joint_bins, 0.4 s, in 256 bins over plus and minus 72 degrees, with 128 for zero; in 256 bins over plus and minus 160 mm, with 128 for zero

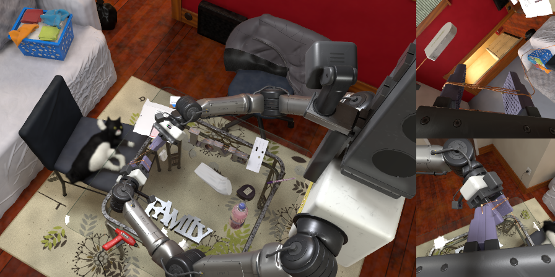R joints 44 19 -49 88 -107 49 -37, 592 29 1324, 29 83 -47, 95 -29 8, 0. L joints 41 18 -43 59 -74 54 -41, 637 68 1217, 22 -91 -36, 69 40 -60, 54. Torso joints 732. Base. Camera 192 546 2482, 19 -47 -86, -89 -46 6

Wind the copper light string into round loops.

110 120 142 124 158 101 92 0 136 114 153 108 139 128 38 146 128 128 128 128
